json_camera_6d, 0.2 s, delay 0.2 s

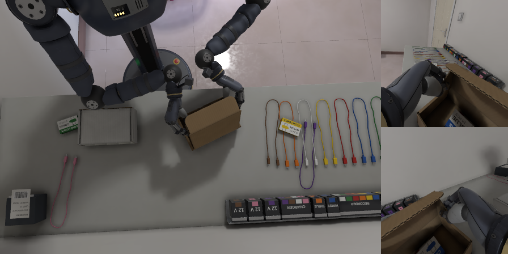R -10 12 826, 56 66 51, -58 75 -33, 0, tips 15 42 123, 19 61 128, 4 54 125, -12 48 122, -27 51 110. L 171 -76 841, 10 88 47, -98 0 21, 0, tips 17 -44 123, 21 -63 127, 4 -54 125, -13 -50 121, -28 -52 109. Base. Camera 1778, 1 -14 -99
{"right": {"position": [-0.010, 0.012, 0.826], "rotation": [0.593, 0.110, -0.798, -0.580, 0.746, -0.328], "gripper": 0.000, "thumb": [0.015, 0.042, 0.123], "index": [0.019, 0.061, 0.128], "middle": [0.004, 0.054, 0.125], "ring": [-0.012, 0.048, 0.122], "little": [-0.027, 0.051, 0.110]}, "left": {"position": [0.171, -0.076, 0.841], "rotation": [-0.183, 0.484, -0.856, -0.978, -0.003, 0.207], "gripper": 0.000, "thumb": [0.017, -0.044, 0.123], "index": [0.021, -0.063, 0.127], "middle": [0.004, -0.054, 0.125], "ring": [-0.013, -0.050, 0.121], "little": [-0.028, -0.052, 0.109]}, "base": [0.000, 0.000, 0.000]}

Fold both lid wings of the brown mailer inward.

{"right": {"position": [-0.018, -0.007, 0.859], "rotation": [0.550, -0.008, -0.835, -0.578, 0.719, -0.387], "gripper": 0.000, "thumb": [0.010, 0.057, 0.116], "index": [0.020, 0.039, 0.119], "middle": [0.004, 0.049, 0.123], "ring": [-0.012, 0.049, 0.122], "little": [-0.027, 0.051, 0.110]}, "left": {"position": [0.159, -0.090, 0.873], "rotation": [-0.240, 0.372, -0.897, -0.964, 0.022, 0.267], "gripper": 0.000, "thumb": [0.016, -0.060, 0.116], "index": [0.020, -0.045, 0.122], "middle": [0.004, -0.048, 0.122], "ring": [-0.013, -0.050, 0.122], "little": [-0.028, -0.052, 0.109]}, "base": [0.000, 0.000, 0.000]}
